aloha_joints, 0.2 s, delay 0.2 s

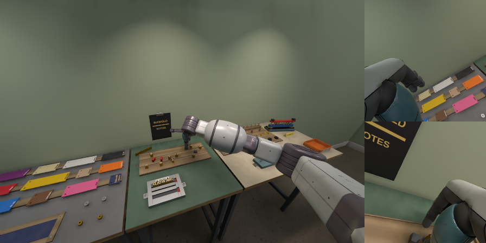R joints 83 49 -62 100 33 -82 72, 818 -295 62, 4 -1 -100, 90 -43 4, 12, tips 21 35 153, 23 81 155, 8 54 93. L joints 122 77 -56 122 87 -97 43, 560 378 478, 0 0 -100, -100 0 0, 119, tips 22 14 152, 30 -130 154, 6 -130 154. Torso joints 462. Camera 211 -32 597, 82 -31 -48, -35 -94 0
[2.121, 1.343, -0.978, 2.129, 1.511, -1.696, 0.746, 1.00, 0.022, 0.014, 0.152, 0.030, -0.130, 0.154, 0.006, -0.130, 0.154, 1.440, 0.853, -1.085, 1.749, 0.573, -1.429, 1.252, 0.10, 0.021, 0.035, 0.153, 0.023, 0.081, 0.155, 0.008, 0.054, 0.093, 0.462]

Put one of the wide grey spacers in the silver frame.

[2.121, 1.342, -0.978, 2.128, 1.511, -1.696, 0.746, 1.00, 0.022, 0.014, 0.152, 0.030, -0.130, 0.154, 0.006, -0.130, 0.154, 1.420, 0.847, -1.089, 1.739, 0.554, -1.411, 1.259, 0.11, 0.021, 0.035, 0.153, 0.023, 0.081, 0.155, 0.008, 0.054, 0.093, 0.462]
